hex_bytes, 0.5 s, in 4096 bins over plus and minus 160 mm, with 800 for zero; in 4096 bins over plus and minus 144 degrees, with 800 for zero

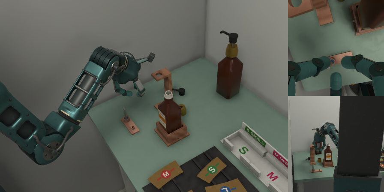R -108 694 775, 15 97 17, -27 21 -94, 20, tips 0 -19 152, 16 9 152, -16 9 152. Base. Camera 872, -7 68 73, 99 11 0

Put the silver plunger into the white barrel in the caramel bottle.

53A850B067677B67A6DC8800800800800800800800800800800800800
